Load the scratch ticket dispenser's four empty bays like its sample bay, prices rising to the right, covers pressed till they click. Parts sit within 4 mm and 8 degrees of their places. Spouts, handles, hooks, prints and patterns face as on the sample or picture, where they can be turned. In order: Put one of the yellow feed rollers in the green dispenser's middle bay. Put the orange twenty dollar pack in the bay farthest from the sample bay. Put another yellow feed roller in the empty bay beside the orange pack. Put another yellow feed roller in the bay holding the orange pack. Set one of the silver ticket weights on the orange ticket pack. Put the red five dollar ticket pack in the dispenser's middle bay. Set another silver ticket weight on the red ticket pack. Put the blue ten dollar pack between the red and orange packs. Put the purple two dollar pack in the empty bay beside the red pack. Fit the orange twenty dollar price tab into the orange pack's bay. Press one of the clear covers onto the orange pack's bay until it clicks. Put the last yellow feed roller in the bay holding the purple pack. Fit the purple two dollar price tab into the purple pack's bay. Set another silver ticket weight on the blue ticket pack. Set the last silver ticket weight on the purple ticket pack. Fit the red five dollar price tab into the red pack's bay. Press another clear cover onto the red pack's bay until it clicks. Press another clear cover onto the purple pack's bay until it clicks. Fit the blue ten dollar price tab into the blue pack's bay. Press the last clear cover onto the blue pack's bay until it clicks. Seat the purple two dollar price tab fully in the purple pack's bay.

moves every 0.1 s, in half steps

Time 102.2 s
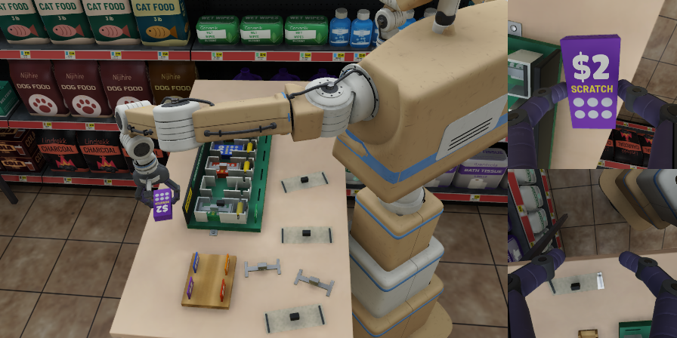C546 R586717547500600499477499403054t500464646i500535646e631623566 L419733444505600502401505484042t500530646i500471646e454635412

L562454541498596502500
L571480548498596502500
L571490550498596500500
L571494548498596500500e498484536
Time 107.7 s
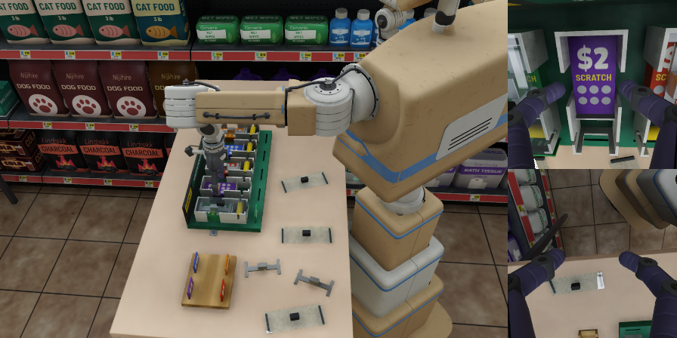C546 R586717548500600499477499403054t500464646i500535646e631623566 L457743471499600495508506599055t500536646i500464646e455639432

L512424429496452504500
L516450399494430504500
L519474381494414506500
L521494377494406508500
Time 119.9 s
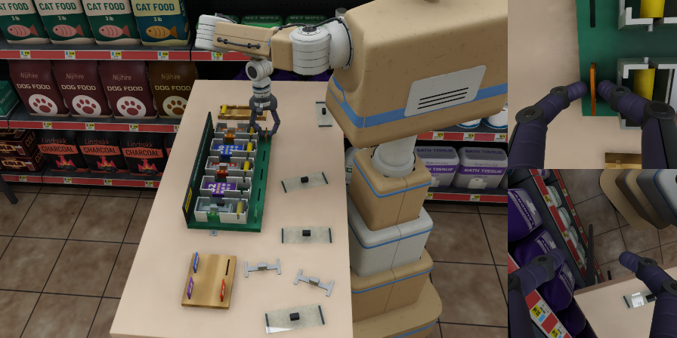C546 R612717580500600499453499412054t500464646i500535646e660623585 L493749532505598482401506508013t500515645i500485646e462645514

hold
L502494498
L502486498
L502470498
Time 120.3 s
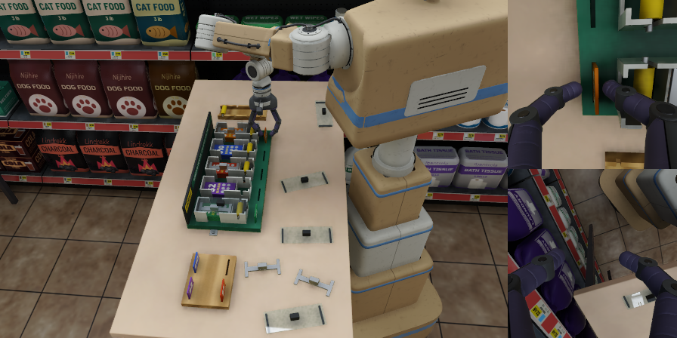C546 R612717580500600499453499412054t500464646i500535646e660623585 L493749532505598482401506508020t500519645i500482646e462645514

L504442500
L525430509502500500500
L564450530504498502500
L601478550508496504500
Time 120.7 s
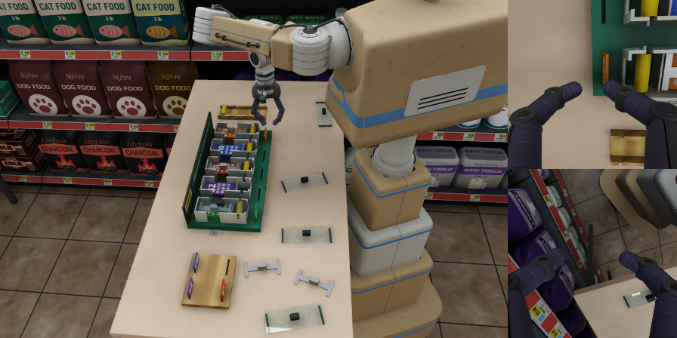C546 R612716579500600499453500412054t500464646i500535646e660623585 L498738535505599484400506508020t500519645i500482646e463639516

L620496561510496505500
L624506561512494503500e591516585
L622510559514494503500e594512575
L617508557514494503500
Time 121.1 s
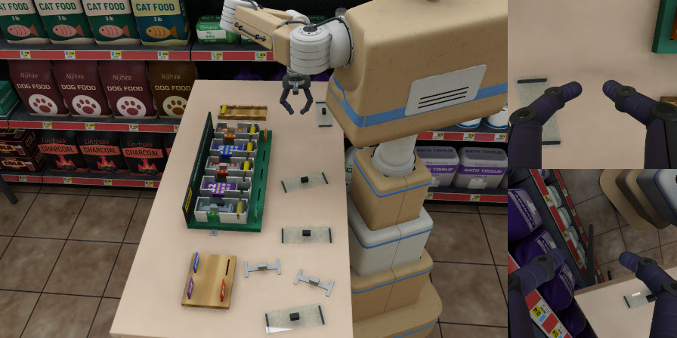C546 R612717580500600499453499412054t500464646i500535646e660623585 L523739548502600492400502504020t500519645i500482646e481642533

L613508556514496503500
L603508550512496501500
L576506538
L545502521504498500500
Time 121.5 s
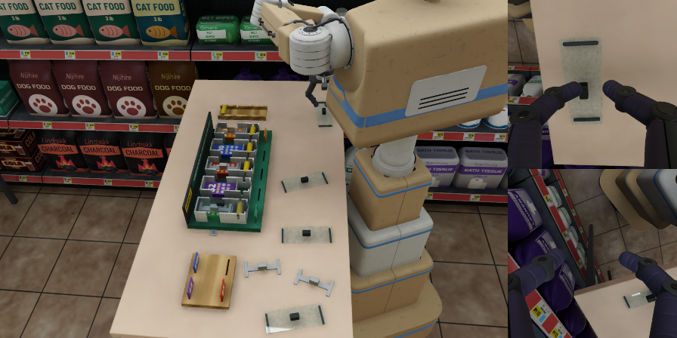C546 R613717580500600499453499412054t500464646i500535646e660623585 L543741559500600499400500502020t500519645i500482646e500645542

L521498509
hold
hold
hold
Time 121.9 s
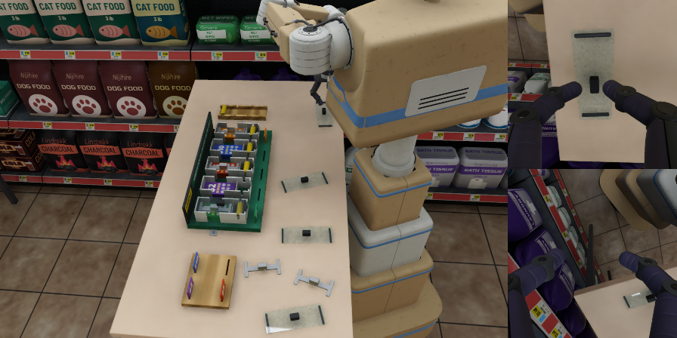C546 R613717580500600499453499412054t500464646i500535646e660623585 L546741560500600500400500501020t500519645i500482646e503646543

hold
L498498496
L496498496
L496498496
hold
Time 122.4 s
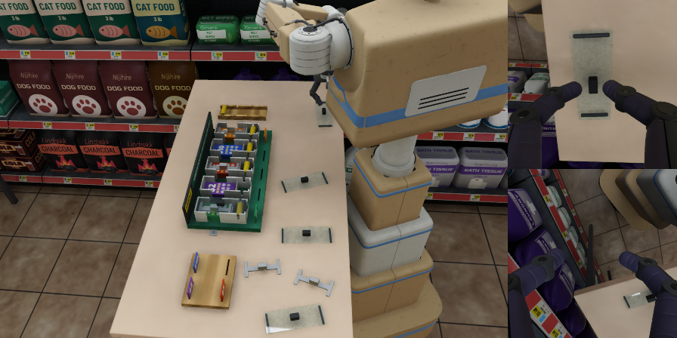C546 R613717580500600499453499412054t500464646i500535646e660623585 L545741560500600500400500501020t500519645i500482646e502646543

hold
L499514514
L500530532
L500544532
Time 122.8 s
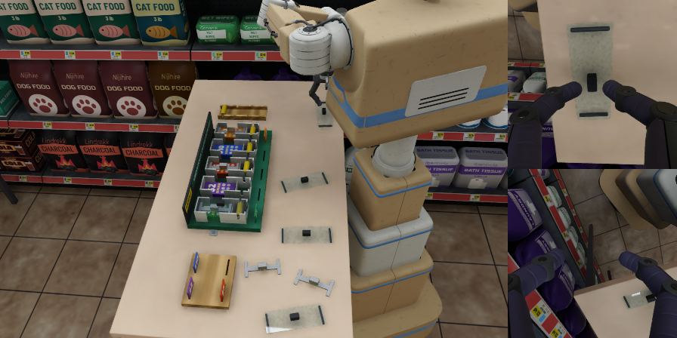C546 R613717580500600499453499412054t500464646i500535646e660623585 L545744564500600500400500501020t500519645i500482646e504648543

L499548520
L500544506
L500534500
L500518498
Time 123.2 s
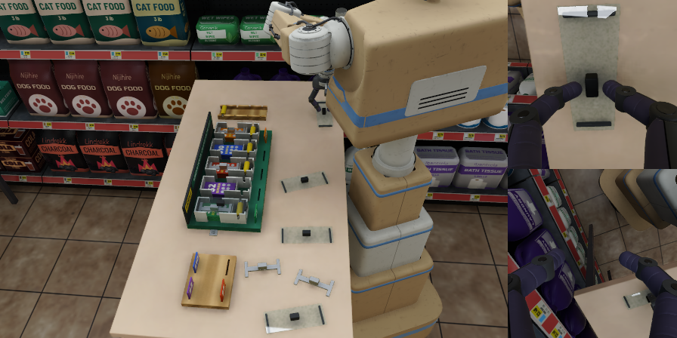C546 R613717580500600499453499412054t500464646i500535646e660623585 L545753566500600499400500501020t500519645i500482646e508654542

hold
hold
hold
Lt500496500i500504500
hold
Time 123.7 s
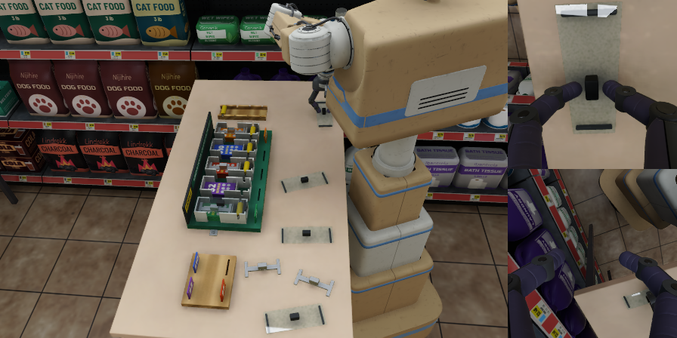C546 R613717580500600499453499412054t500464646i500535646e660623585 L545754567500600500400500501019t500518645i500482646e508654542

Li500504500
Lt500496500i500505500
hold
Lt500496501i500500501
Lt500496499i500508497
L500498496t500487493i500522489
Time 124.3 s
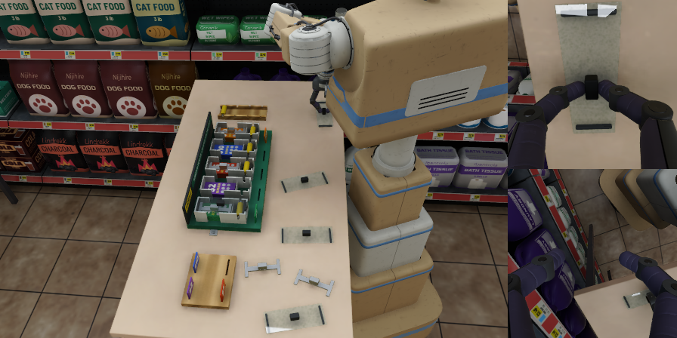C546 R613717580500600499453499412054t500464646i500535646e660623585 L545754567500600500400500501011t500513646i500486647e508654542

Lt500478487i500535479
Lt500476486i500536477
L500484498
L498458496i500536478
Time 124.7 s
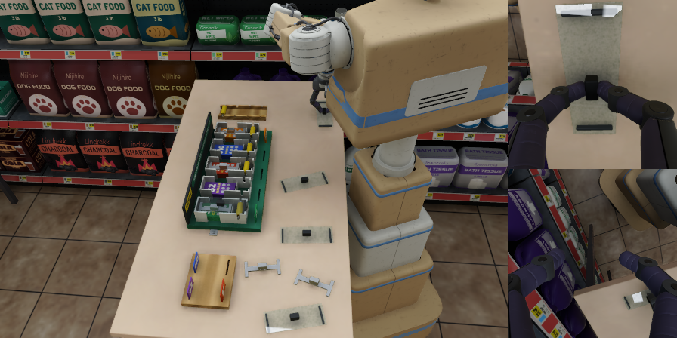C546 R613717580500600499453499412054t500464646i500535646e660623585 L546754567500600500400500501007t500511645i500488646e508654542

L475438487500490502500e464456500
L436428472500472502500e425450488
L401438458500452500500e394460470
L383454449500438498500
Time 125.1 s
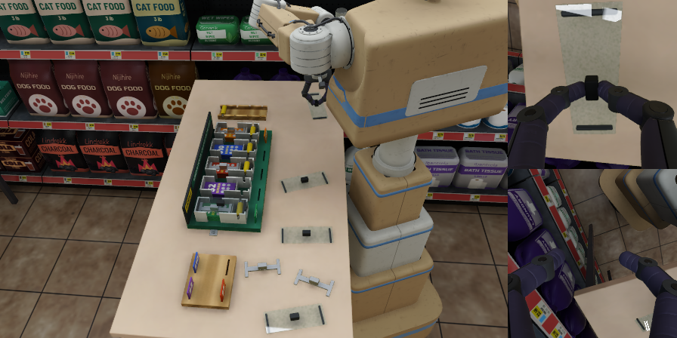C546 R613717580500600499453499412054t500464646i500535646e660623585 L535741562499600501401500483007t500511645i500488646e494645540

L373464445500426500500
L373470443500418500500
L377474445500416500500
L377478447498416500500e411484407
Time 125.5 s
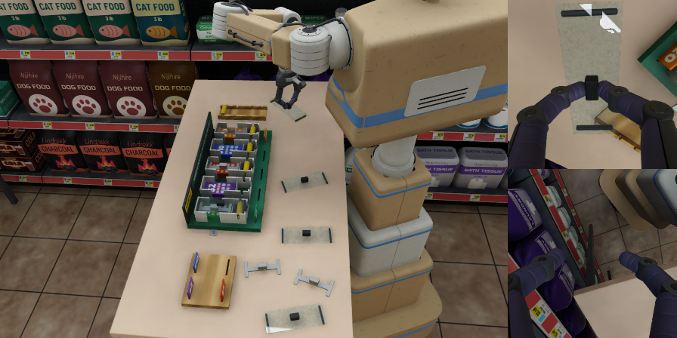C546 R612717580500600499453499412054t500464646i500535646e660623585 L512736553500600501420501440007t500511645i500488646e470642524

L373482445498416500500e418482397
L373486445500420500500e432486394
L375492445500430500500
L379498447500442500500
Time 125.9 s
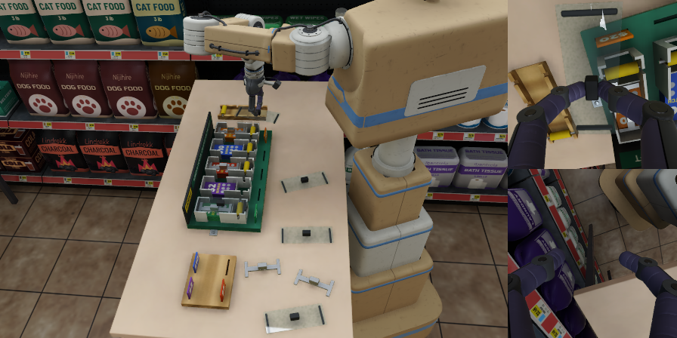C546 R612716579500600499453499412054t500464646i500535646e660623585 L482732540500600501473501404007t500511645i500488646e454639501

L405508457500462500500
L438520471500482502500
L469522486498494502500
hold
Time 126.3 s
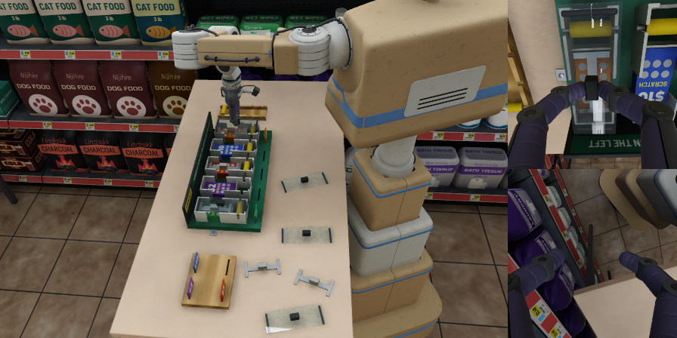C546 R612717579500600499453499412054t500464646i500535646e660623585 L467736534500600501490501400007t500511645i500488646e451641490

hold
hold
L502496498
L502498498502500500500
